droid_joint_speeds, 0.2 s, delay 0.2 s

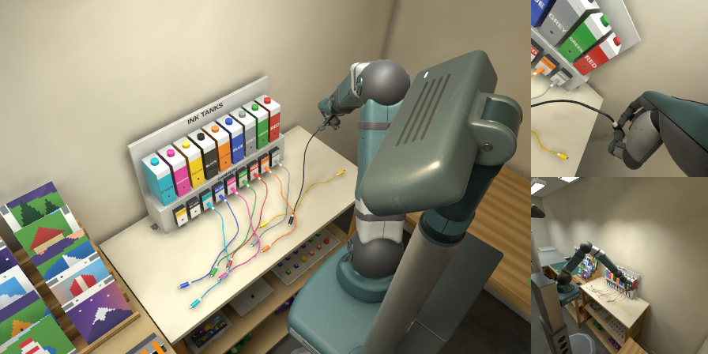R joints 45 29 109 0 -29, 474 -425 261, -11 -31 -95, 92 -38 2, 2, tips 17 35 106, 19 58 108, 7 45 62. Torso joints 788. Base. Camera -111 531 1197, 46 -50 -74, -73 -68 1

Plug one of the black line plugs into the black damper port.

[-0.19, -0.54, 0.42, 0.16, 0.18, 1.00, 0.000, 0.000, 0.000, 0.000, 0.000, 0.000, 0.000, 0.000, 0.000, 0.000, 0.000, 0.000, 0.00]
